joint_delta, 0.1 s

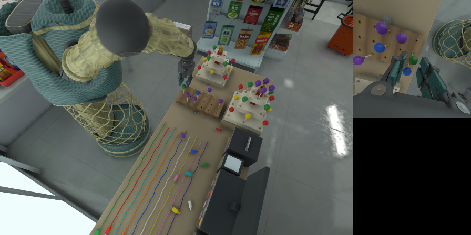R joints 141 32 32 126 -63 -50 3, 583 -163 955, 0 0 -100, -86 52 0, 35. Torso joints 603. Base. Camera 456 -845 1704, 6 51 -86, 100 -9 2

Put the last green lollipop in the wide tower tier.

R495500498499501504502500 B500500500
